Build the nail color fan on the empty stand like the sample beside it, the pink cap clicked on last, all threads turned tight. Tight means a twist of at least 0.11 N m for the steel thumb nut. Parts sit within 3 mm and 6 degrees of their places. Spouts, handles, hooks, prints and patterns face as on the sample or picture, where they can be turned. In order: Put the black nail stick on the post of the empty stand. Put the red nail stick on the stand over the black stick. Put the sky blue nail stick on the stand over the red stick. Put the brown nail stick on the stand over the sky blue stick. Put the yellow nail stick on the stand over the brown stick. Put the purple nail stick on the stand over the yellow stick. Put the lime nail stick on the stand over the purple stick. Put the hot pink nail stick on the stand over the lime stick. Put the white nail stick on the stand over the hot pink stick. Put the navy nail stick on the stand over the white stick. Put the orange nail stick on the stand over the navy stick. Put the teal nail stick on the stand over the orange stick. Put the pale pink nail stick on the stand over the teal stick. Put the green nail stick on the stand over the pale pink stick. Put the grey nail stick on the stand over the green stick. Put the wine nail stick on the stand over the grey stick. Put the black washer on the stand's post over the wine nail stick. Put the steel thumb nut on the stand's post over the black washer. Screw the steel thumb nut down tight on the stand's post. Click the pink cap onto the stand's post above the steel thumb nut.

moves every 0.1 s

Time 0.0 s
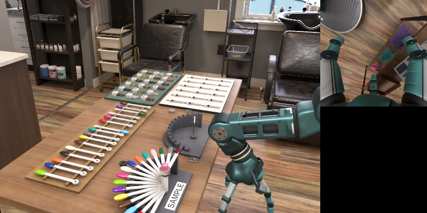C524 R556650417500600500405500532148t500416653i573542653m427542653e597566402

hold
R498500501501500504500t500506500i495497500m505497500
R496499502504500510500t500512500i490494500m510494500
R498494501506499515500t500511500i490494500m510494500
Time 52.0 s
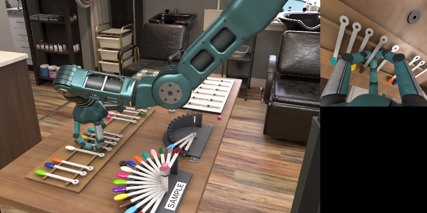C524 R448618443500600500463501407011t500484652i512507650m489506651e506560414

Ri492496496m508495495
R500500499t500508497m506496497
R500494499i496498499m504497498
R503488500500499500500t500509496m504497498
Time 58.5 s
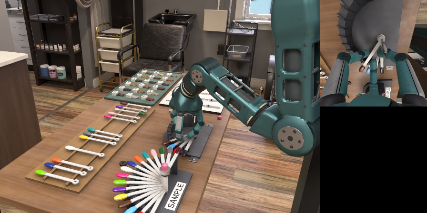C524 R517614453498600505557505418023t500478652i517510652m484509652e574576391

R487485500499505500500t500507497i492495496m508495496
R470485500499512500500t500500501i501501501m499500501
R453489499499519500500t500499501i502501501m498501501
R440492499499524500500t500501500i499499500m501499500
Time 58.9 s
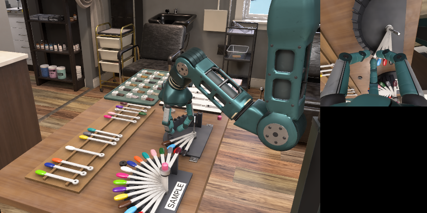C524 R507608452499600504543504410019t500481652i515509651m486508651e565578401

R435496499499526500500t500499500i501501501m499501501
R434498498498527500500t500500501i502501501m498501501
R435500498498527500500
R435501498499527501500
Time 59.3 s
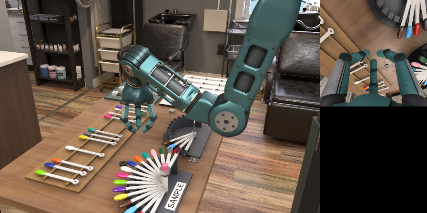C524 R479607451501600502506502400020t500481653i516509652m485509652e537575412

R437504498499526501500
R440506499499525501500
R453509499499520501500
R470512499499513501500
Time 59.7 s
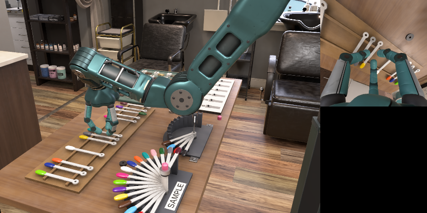C524 R455609451500600501471501404021t500481653i516509652m484509652e512564417

R486512499499506500500
R495510500500502500500
R500506500
R501503500500500501500
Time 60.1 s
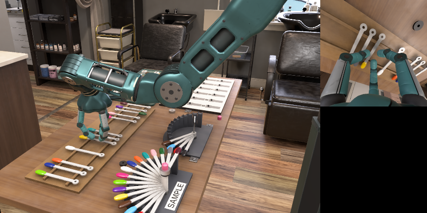C524 R451613450501600500465501406021t500481653i516509652m484509652e508561417

hold
hold
hold
R500505500
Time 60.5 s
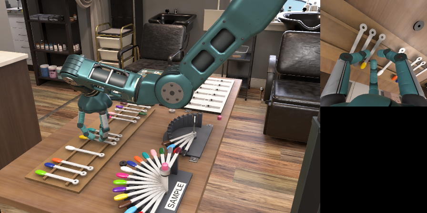C524 R451614450500600500466500406021t500481653i516509652m484509652e509561417

R501510500
R501511500
R500510500
R499507500
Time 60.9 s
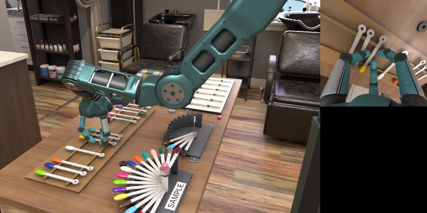C524 R451618450500600500466500406021t500481653i516509652m484509652e509561417

R500503500
hold
R500502500
hold
Ri501500501
Rt500503500i499499501m502499500
Rt500505500i497498501m504498501
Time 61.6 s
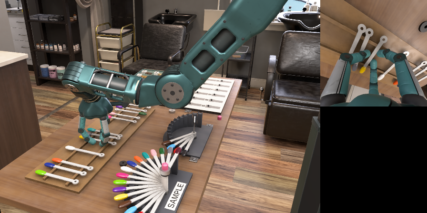C524 R451618451500600501466501406018t500483653i515509652m485509652e509561417

Ri496498500m504498500
Rt500503499i496498499m503498499
Rt500505497i493496496m506497496
Rt500508495i491494494m509495494
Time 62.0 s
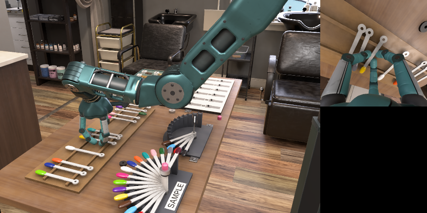C524 R451618451500600501466500406011t500485652i512507651m488507651e509561417

Rt500508496i491495495
Ri493496496
Rm506496497
hold
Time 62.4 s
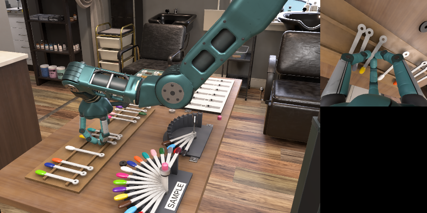C524 R451618451500600501466501406008t500485652i509505650m490505650e509561417

hold
R500495499
R503488500
R516483501501495500500
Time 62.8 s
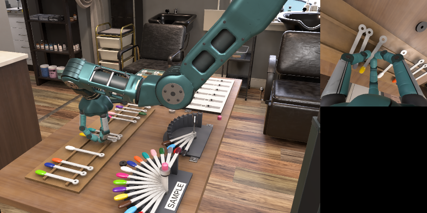C524 R452615451500600501466500406008t500484652i509505650m491505650e509561417

R533483502502489500500
R549484502502484500500
R559484503503482500500
R562484503503480499500
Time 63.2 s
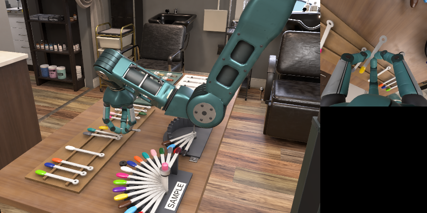C524 R472608452499600504489504401008t500484652i509505650m491505650e527572414

R562485503504480499500
R561486503504480499500
R561486503503480499500
R560485503503480500500
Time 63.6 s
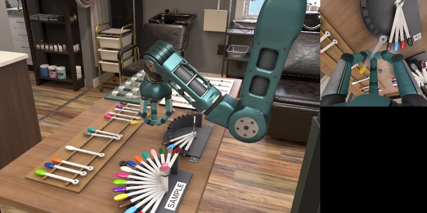C524 R498602453497600509518509402008t500484652i509505650m491505650e552578408

R556486503503482500500
R544489502503486500500
R529494502502490499500
R514501501501495499500
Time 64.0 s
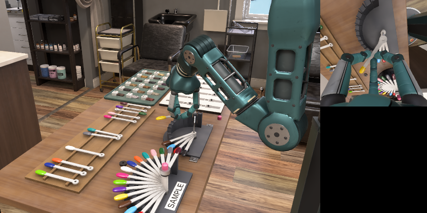C524 R515598454495599511536512408008t500484652i509505650m491505650e568578398

R504506500
R501508500
R501508500
R500506501
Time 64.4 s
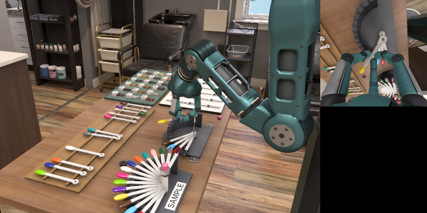C524 R515601454495599511537512408008t500484652i509505650m491505650e570578396

R499505501
R498503500
R499502499
hold
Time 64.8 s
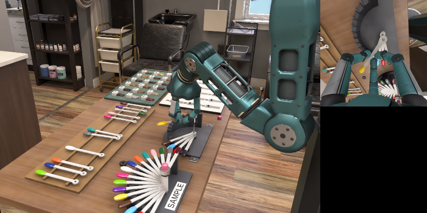C524 R515602454496599511537512408007t500484652i509505650m491505650e571577396

R501500499
hold
R501500501
R500500501
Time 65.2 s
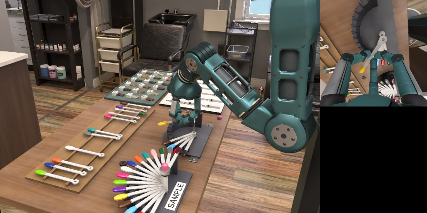C524 R515602454495599512537512408007t500484652i509505650m491505650e571577396

hold
hold
hold
R500503500
R500507500
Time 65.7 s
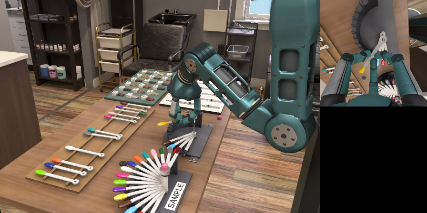C524 R515603454495599512537512408007t500484652i509505650m491505650e571577396

R500513500498500500500
R500517500497499500500
R500518500497499499500
R500518500497500499500
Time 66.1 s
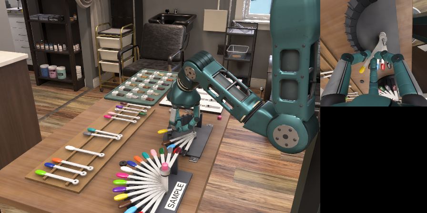C524 R515610454496600508537508408007t500484652i509505650m491505650e572577394

R500514500498500500500
R500509500
R500504500
hold
